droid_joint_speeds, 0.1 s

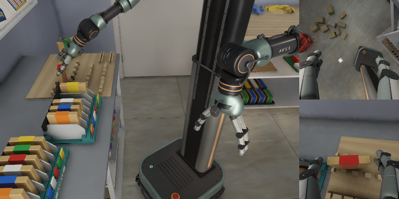R joints -21 31 88 -2 -28 135, 432 -485 144, 66 -26 -70, -37 -93 0, 126, tips 0 -73 145, 12 72 146, -12 72 147. L joints -49 17 136 0 -79 116, 203 308 222, 16 16 -97, 21 -97 -12, 126, tips 0 75 145, 12 -74 147, -12 -74 147. Torso joints 935. Base. Camera 621 559 741, -43 -63 -65, -82 57 0

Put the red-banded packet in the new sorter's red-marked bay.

[0.14, -0.14, -0.32, -0.05, 0.20, -0.11, 0.00, 0.000, 0.000, 0.000, 0.000, 0.000, 0.000, 0.000, 0.000, 0.000, 0.00, 0.00, 0.00, 0.00, 0.00, 0.00, 0.00, 0.000, 0.000, 0.000, 0.000, 0.000, 0.000, 0.000, 0.000, 0.000, 0.000, 0.000, 0.000, 0.00]
